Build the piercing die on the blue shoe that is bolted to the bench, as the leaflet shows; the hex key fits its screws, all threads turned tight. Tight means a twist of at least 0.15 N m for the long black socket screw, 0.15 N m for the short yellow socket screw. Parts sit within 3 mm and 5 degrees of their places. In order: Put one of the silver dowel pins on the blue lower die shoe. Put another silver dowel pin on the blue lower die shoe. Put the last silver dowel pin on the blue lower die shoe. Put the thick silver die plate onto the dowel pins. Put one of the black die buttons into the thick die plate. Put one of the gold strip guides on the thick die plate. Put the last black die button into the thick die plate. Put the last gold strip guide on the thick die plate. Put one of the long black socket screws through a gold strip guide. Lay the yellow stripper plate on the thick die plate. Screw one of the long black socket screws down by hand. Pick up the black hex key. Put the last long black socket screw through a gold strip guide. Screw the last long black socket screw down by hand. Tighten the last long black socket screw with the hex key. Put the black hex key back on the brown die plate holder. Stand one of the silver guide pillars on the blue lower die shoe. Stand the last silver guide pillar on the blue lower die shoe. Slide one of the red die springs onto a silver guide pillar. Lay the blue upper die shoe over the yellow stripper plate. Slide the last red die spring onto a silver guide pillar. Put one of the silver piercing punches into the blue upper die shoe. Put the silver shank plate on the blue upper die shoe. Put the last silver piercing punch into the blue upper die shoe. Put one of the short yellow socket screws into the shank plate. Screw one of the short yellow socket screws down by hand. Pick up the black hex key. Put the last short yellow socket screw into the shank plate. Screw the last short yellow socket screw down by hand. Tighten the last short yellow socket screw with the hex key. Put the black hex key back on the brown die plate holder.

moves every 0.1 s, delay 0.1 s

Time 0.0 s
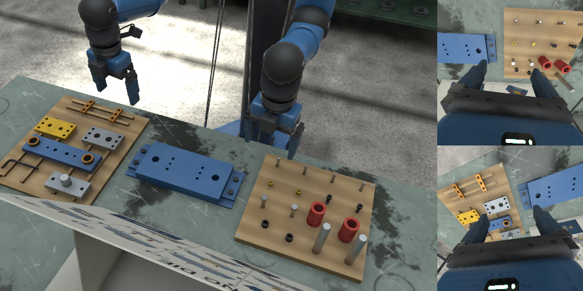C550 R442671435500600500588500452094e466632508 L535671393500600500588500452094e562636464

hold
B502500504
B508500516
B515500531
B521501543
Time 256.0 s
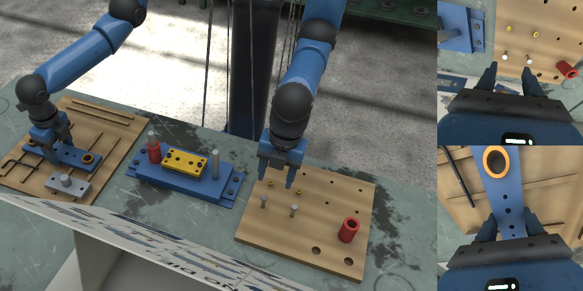C550 R397714421500600500535500594056e446638482 L541687379497600495594501465053e566641458

L545509478498500500500
L546508478
L546509478
L544509478499500500500
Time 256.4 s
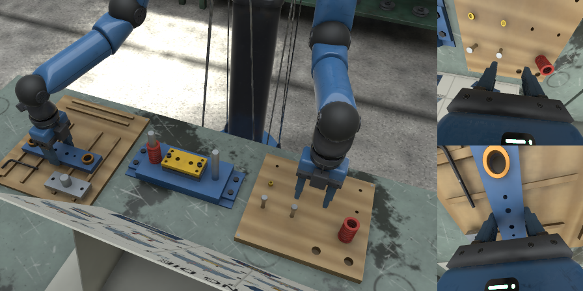C550 R397714421500600500535500594056e446638482 L562691370497600493594501465053e573640454

L541508480498500500500
L534506484
L526504488
L516502492
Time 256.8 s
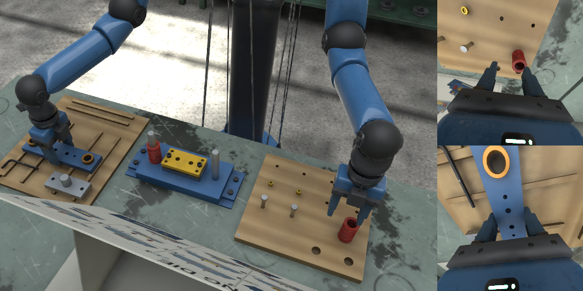C550 R397714421500600500535500594056e446638482 L578694361496600491594500465053e580637447

L509501496499500500500
L505500498
hold
L501500500
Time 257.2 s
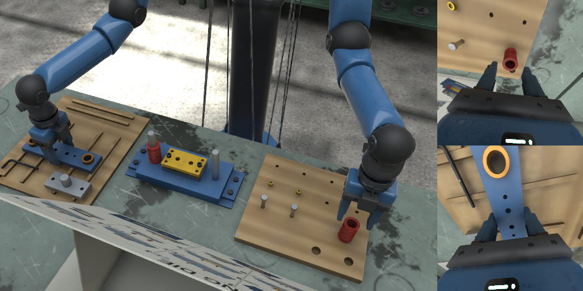C550 R397714421500600500535500594056e446638482 L582695360496599491594500465053e582636445

hold
L500500500
hold
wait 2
L500510501500499500500
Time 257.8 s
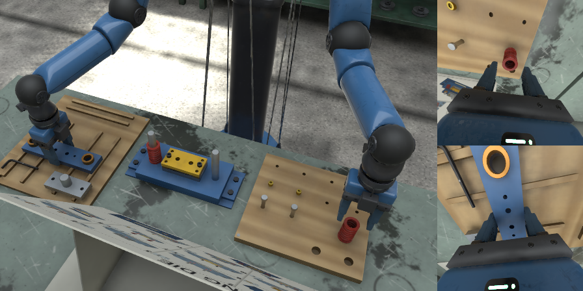C550 R397714421500600500535500594056e446638482 L582695360496599490594500465053e582635445

L499519502
L499521502
L500518501
L501510500
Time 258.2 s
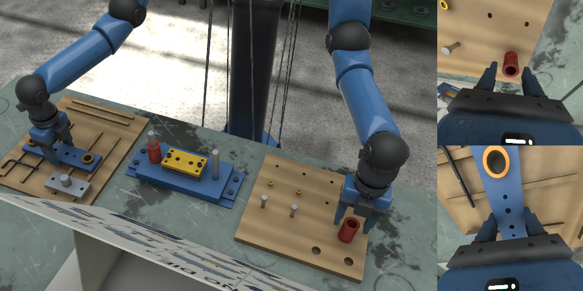C550 R397714421500600500535500594056e446638482 L582702360497599491594500466053e581636445

L501502500
hold
L500500501500500500460
L500500500500500500460
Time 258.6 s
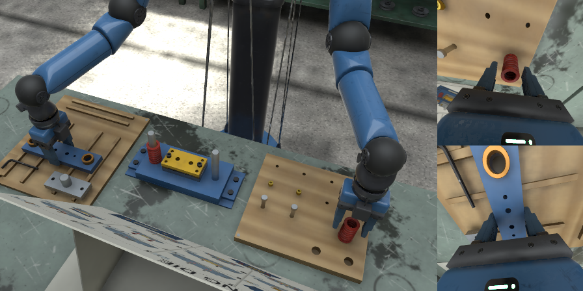C550 R397714421500600500535500594056e446638482 L582704360496599490594500466053e581635445

L500500500500500500460
L500500500500500500460
L500500500500500500490
L500500500500500500490
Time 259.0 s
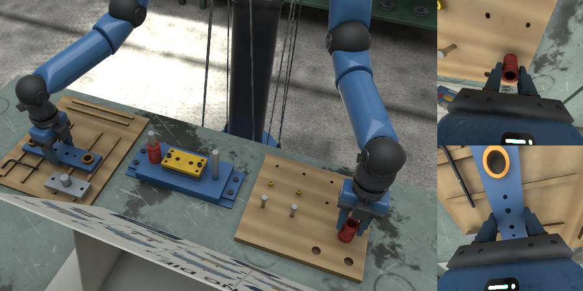C550 R397714421500600500535500594056e446638482 L582704360497599490594500466034e581635445

L500500500500500500490
hold
L500501500
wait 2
L499492501
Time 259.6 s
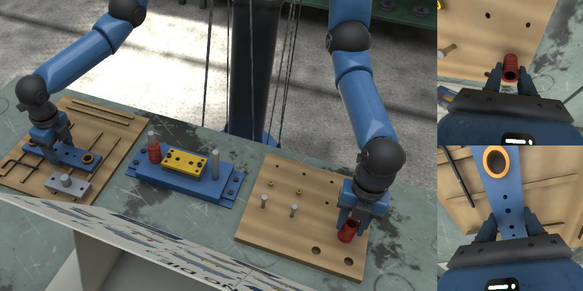C550 R397714421500600500535500594056e446638482 L582704360497599491594500466034e581635445

L495484503
L485481508
L475482514
L467481518
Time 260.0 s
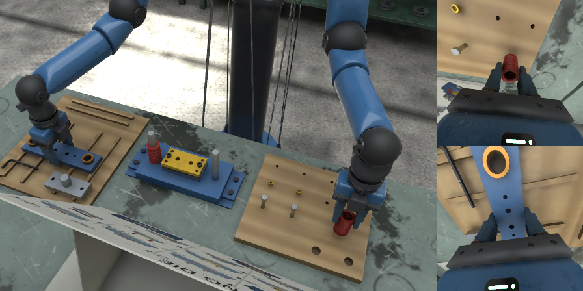C550 R397714421500600500535500594056e446638482 L577698363497599490594500466034e580637447

L462479520
L461479521
L460479521
L460479522
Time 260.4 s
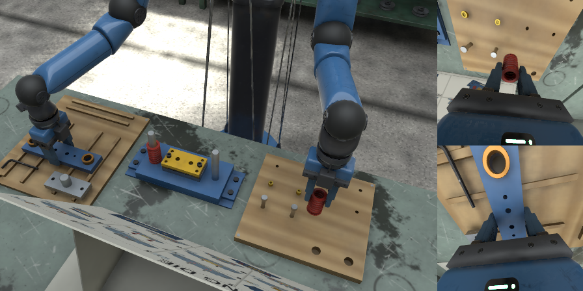C550 R397714421500600500535500594056e446638482 L558688373497599490594500466034e573642456

L460478521
L460478521
L460478521
L460479521
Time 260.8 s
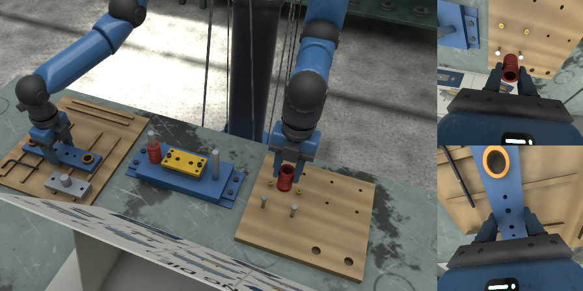C550 R397714421500600500535500594056e446638482 L542680381497599490594499466034e569643459

L459481522
L457486522
L457491522
L458496522
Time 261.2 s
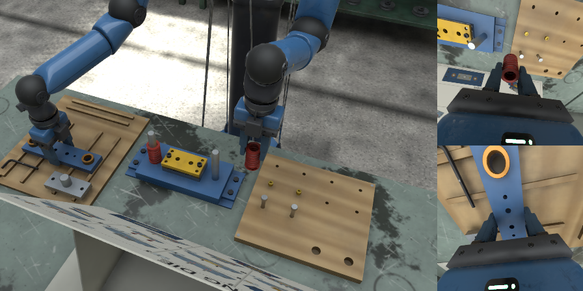C550 R397714421500600500535500594056e446638482 L523673390497599490594499466034e562642461

L461500521
L469501517
L477501513
L486501508
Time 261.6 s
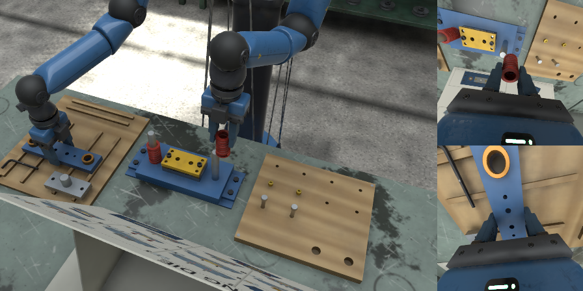C550 R397714421500600500535500594056e446638482 L507673399497599490594499466034e556642464

L493500504
L497499502
L498499501
hold
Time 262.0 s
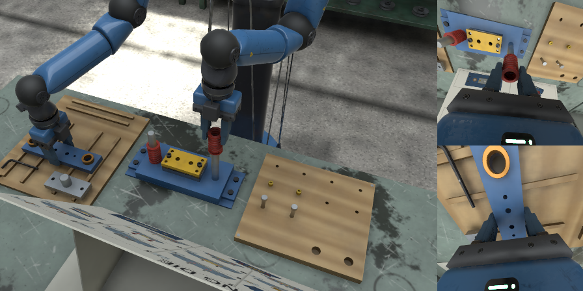C550 R397714421500600500535500594056e446638482 L504673400497599490594500466034e554641464

hold
hold
hold
hold
L502500501
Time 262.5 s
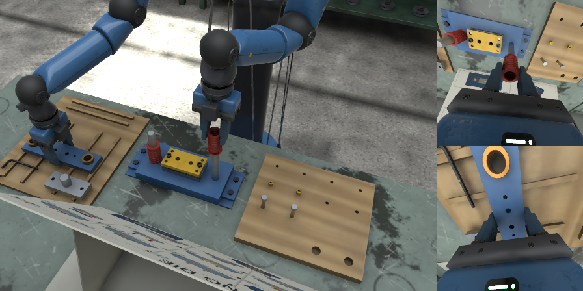C550 R397714421500600500535500594056e446638482 L504673400497599490594500466034e554641464

L502501502
L502502502
L501502501
L501502501
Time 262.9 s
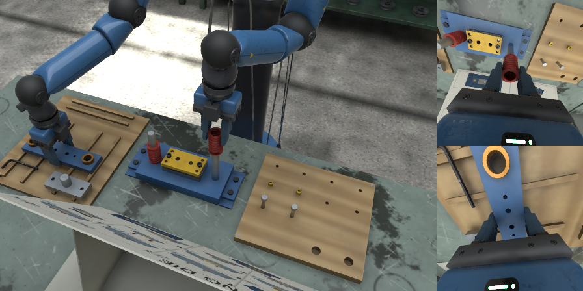C550 R397714421500600500535500594056e446638482 L504674401497599490594500466034e554642465

L501503501
L501504500
L500504500
L500504500
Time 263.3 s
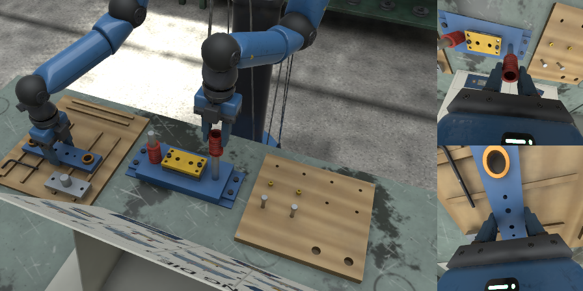C550 R397714421500600500535500594056e446638482 L504676401497599490594500466034e555642465

L501504501
L501504501
L500503500
L500502500
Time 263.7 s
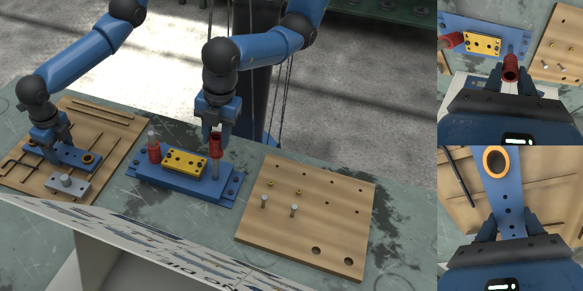C550 R397714421500600500535500594056e446638482 L504678401497599490594500466034e555642466

hold
hold
hold
L501510500
L501521500
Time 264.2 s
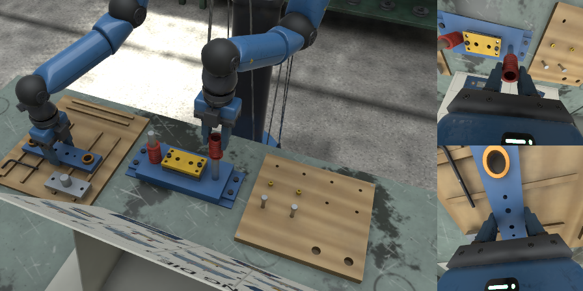C550 R397714421500600500535500594056e446638482 L504678401497599490594500466034e555642466

L500527501
L500530501
L501532501
L501531501
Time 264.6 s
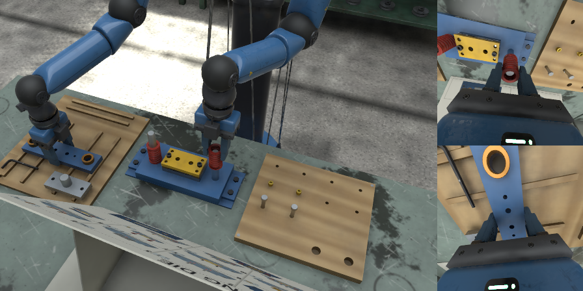C550 R397714421500600500535500594056e446638482 L504690401497600491594500466034e557643468

L501524500
L501515500
L500507501
hold
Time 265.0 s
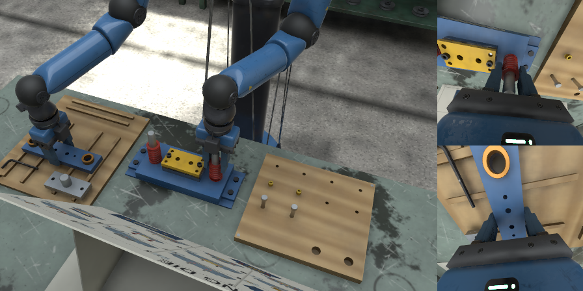C550 R397714421500600500535500594056e446638482 L504701401497599490594500466034e557644468

hold
hold
hold
R501488500 L501499500500500500511
R501476500 L501498501
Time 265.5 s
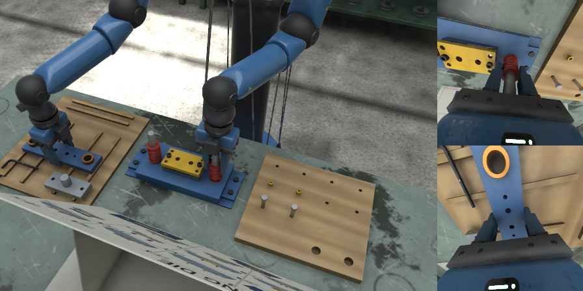C550 R397714421500600500534500594056e446638482 L504702401497599490594500466034e557644468

R501462497
R506453498 L501496502
R519456497 L502487502
R532464495 L502477501
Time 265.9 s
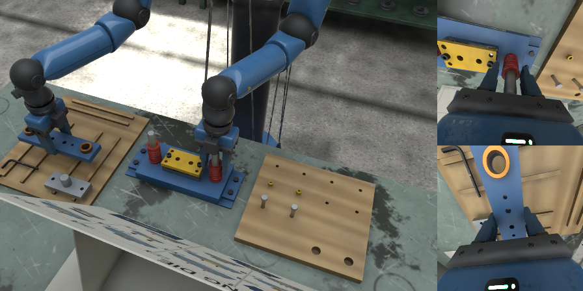C550 R400700421500600500535500594056e448640484 L504700401497600491594500466045e557644469

R541468494 L502468500
R545468493 L502464500500500500487
R547469492 L505467498501500500500
R548471492 L511475494
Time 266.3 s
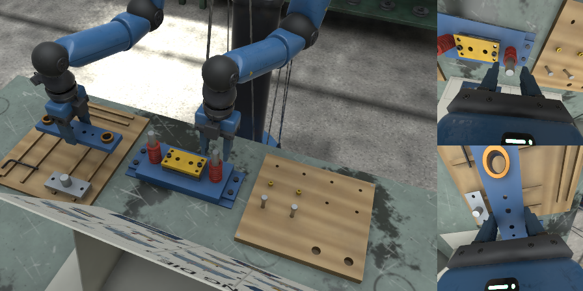C550 R418688418500600500535500594056e456643487 L505686401497599490594500466045e557643468

R550477493 L521487487502500500500
R553484492 L530499481502500499500
R555491492 L535512477503500499500
R554494491 L536523476503500499500
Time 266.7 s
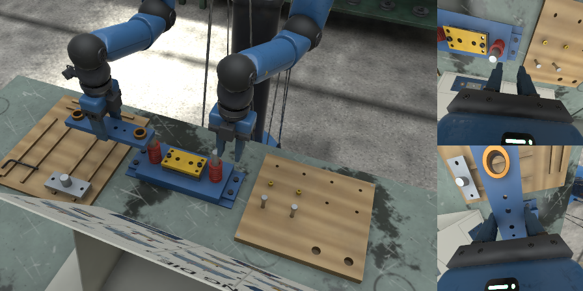C550 R441682415500600500535500594056e464645489 L514683394497600494594500466032e558642464

R554495492 L535528477503500499500
R554495492 L532528479503501499500
R553494492 L526523483502500499500
R551494492 L520517487501500499500
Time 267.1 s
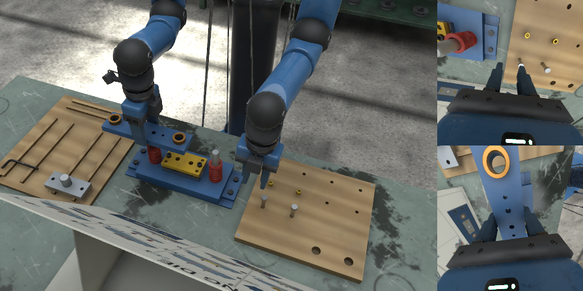C550 R464683412499600500535500594056e471646489 L529695384499600499594501465032e562641458

R543494494 L513511493
R533494495 L507505497500500499500
R521494496 L503502499
R512494498 L501500500
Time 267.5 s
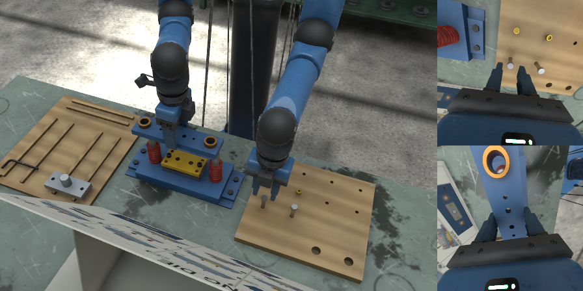C550 R481683410499600500535500594056e476645487 L534700380500600501594500465032e564640455

R505494499
R502494499
hold
hold
R501494501
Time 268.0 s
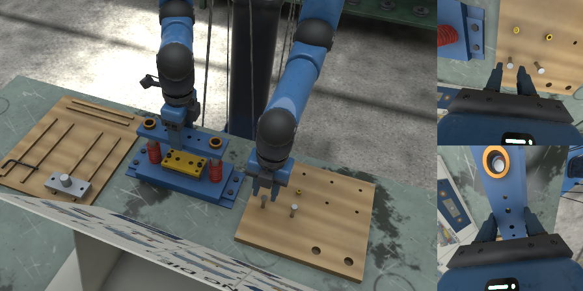C550 R483683409500600500534500594056e477645487 L534700380500600500594500465032e564639454

hold
hold
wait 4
R501494502 L501498502
hold
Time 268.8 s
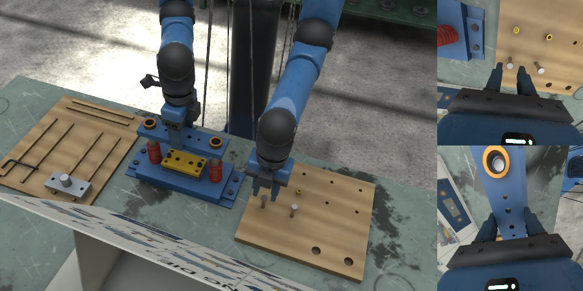C550 R483683409500600500534500594056e477645487 L534700380500600500594500465032e564639454

hold
hold
R500496501
R500498500500500499500
R500500500
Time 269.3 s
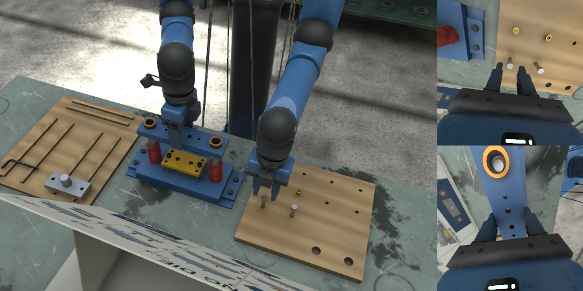C550 R483683409500600500534500594056e477645487 L534700380500600500594500465032e564640455

R500500500
R500500501
R500500501
R500500501
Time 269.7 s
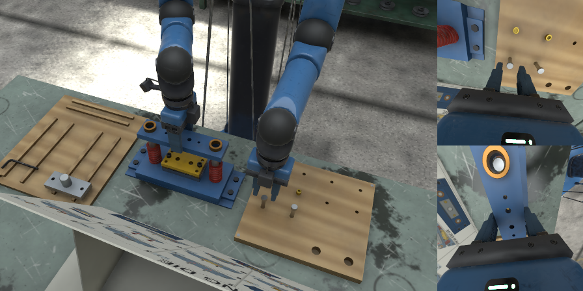C550 R483685409501600500534500594056e477645487 L534700380500600500594500465032e564640455

R501500501
R501500502500501500500
R500500502
R500500501
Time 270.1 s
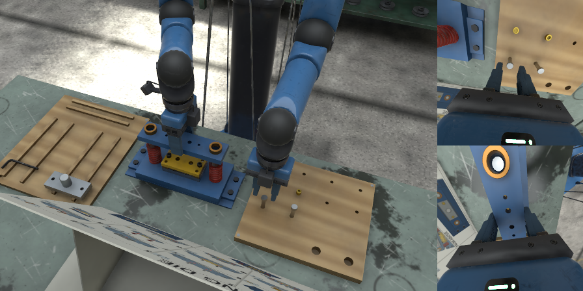C550 R483688409501600500535500594056e477645487 L534700380500600500594500465032e564640455

R501500501
R501500501
R501500501
R500500501
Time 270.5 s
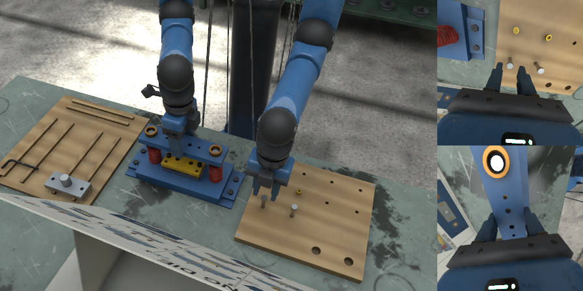C550 R483690409501600500535500594056e477645488 L534700380500600500594500465032e564640455

R500499501
R500500501
R501500501
R501500502
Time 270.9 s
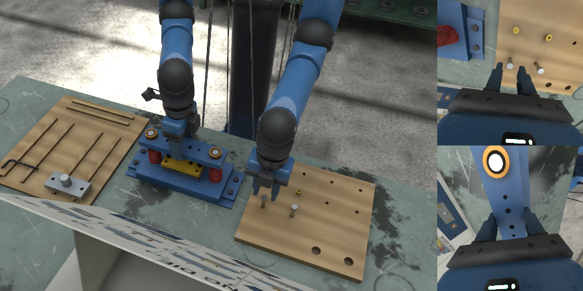C550 R483692409501600500535500594056e477645488 L534700380500600500594500465032e564640455

R501500501
R500500501
R500499501
R500499501
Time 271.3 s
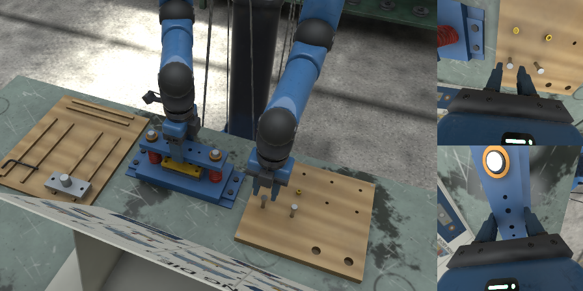C550 R483695409501600500535500594056e477646488 L534700380500600500594500465032e564640455

R501500501
R501500501
R501498501
hold
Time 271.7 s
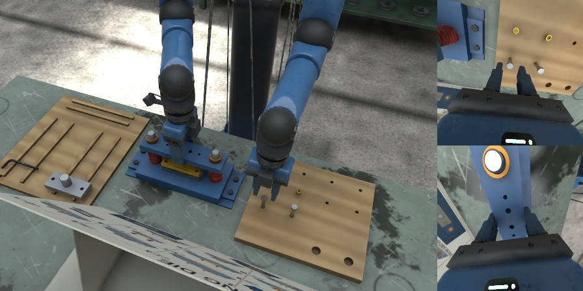C550 R483696409500600500535500594056e477646488 L534700380500600500594500465032e564639455

hold
R501500502500500500510 L500505501
R501498501 L500511502
R501497501 L501511502
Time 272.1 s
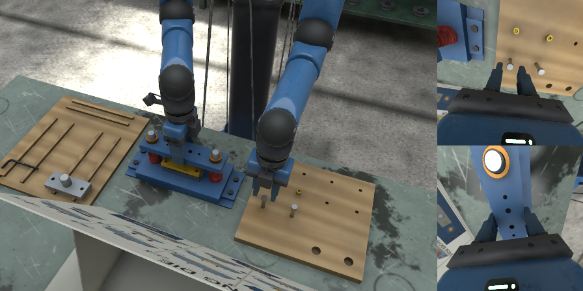C550 R483696409500600500535500594056e477646488 L534701381500600500594500465032e564639455

R500495501 L501508501500500501467
R500486501 L500505500
R499478501500501500475
R496476500500503500500 L500500500
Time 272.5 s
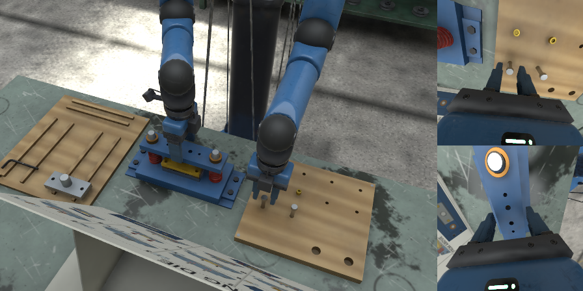C550 R484692409500600499535500594066e477645488 L535705381499600501594501465032e564640455

R491479499500505500500
R484484497500510500500 L500500500
R478488496499514500500
R474491495499517500500
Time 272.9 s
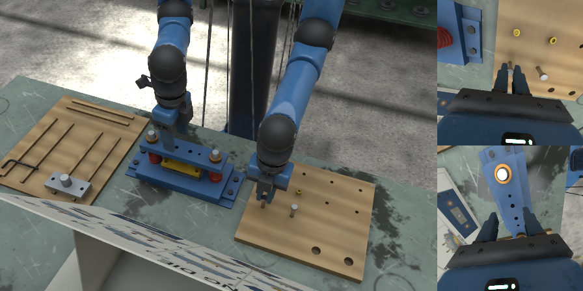C550 R478683408500600499546501589046e476645486 L535705381499600500594501465014e564640455

R471493495499518500500
R470496494499518500500
R469498494499518500500
R468501494499519500500
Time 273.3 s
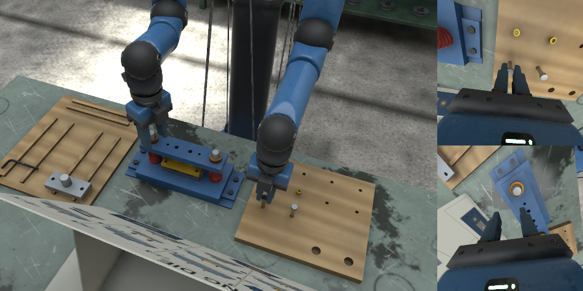C550 R465681405500600497569502573041e472644484 L535705381499600500594501465014e564640455

R469505494499519500500
R470508494499518500500
R470509494499518500500
R470509494498518500500
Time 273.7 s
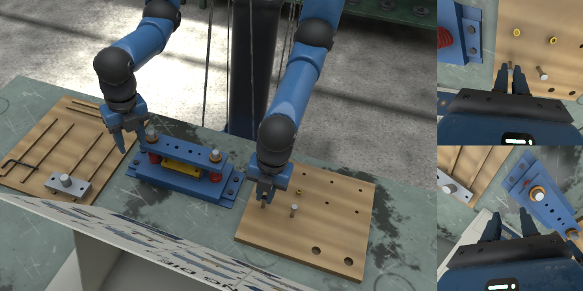C550 R451684403500600496587502550041e468643482 L535705381499600500594501465014e564640455

R469510494498518500500
R469510494499518499500
R469510494499518499500
R469510494498519500500
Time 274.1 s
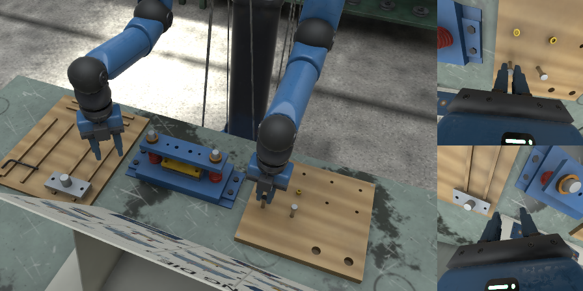C550 R438688400500600494597502524041e462641479 L535705381499600500594501465014e564640455

R469510494498519500500
R468509494498518500500
R468510494498518500500
R469510494499518499500
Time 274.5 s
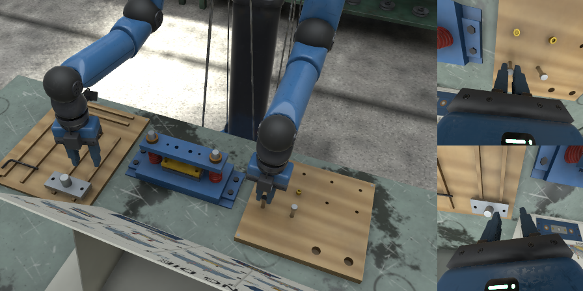C550 R423693397498600492600501495041e457638476 L535705381499600500594501465014e564640455

R471509494499517499500
R475507495499514500500
R481506497499511500500
R488503498499507500500
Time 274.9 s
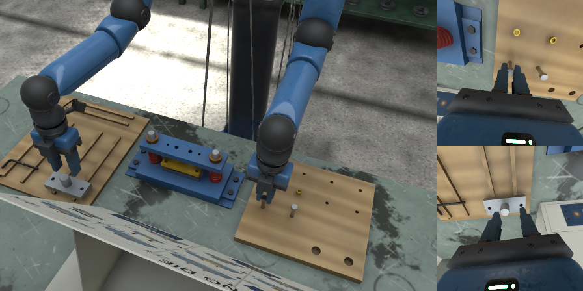C550 R411697394497600491596500471041e450633471 L535705381499600500594501465014e564640455

R494501499499504500500
R497500499
hold
hold
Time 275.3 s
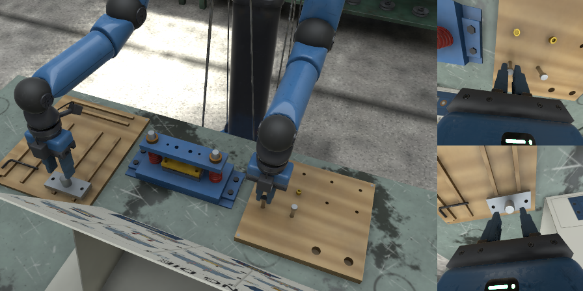C550 R409698394497599490594499466041e448631469 L535705381499600500594501465014e564640455

R500500501
hold
R500500500500501500500
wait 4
L500500500
R500500500
hold
hold
L500490500
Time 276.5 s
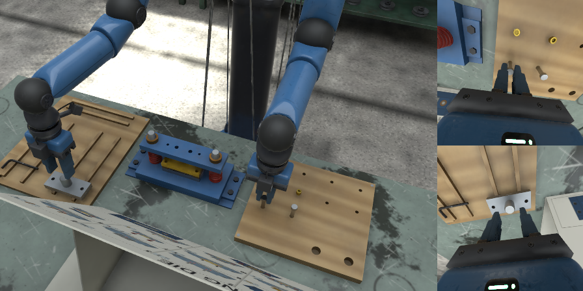C550 R408698394497599490594499465041e448631469 L534705381499600500594501465014e564640455

L499478500
L495470502
L490466506
L482465511
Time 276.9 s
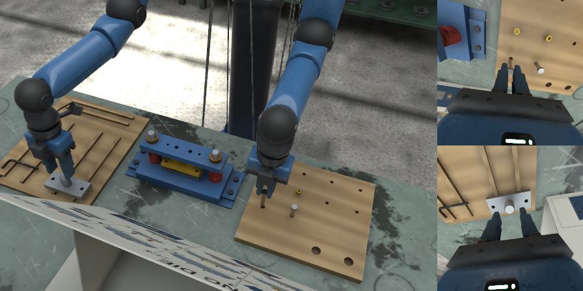C550 R408698393497599490594499465041e448631469 L534697381499600500594501465014e564640455

L473466515
L469466517
L468465518500500500500
L466467518498500501500
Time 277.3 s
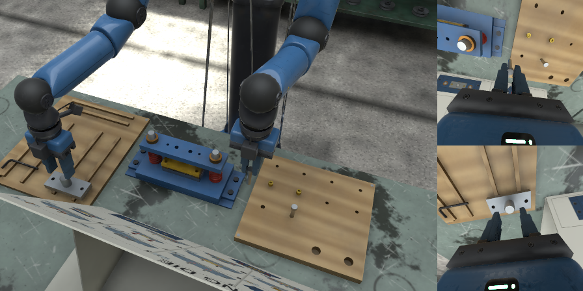C550 R408698394497599490594499465041e448631469 L523681387499600500594500465014e559639456

L464472519497500502500
L461481521498500503500
L458490523499500502500
L457498524501500500500
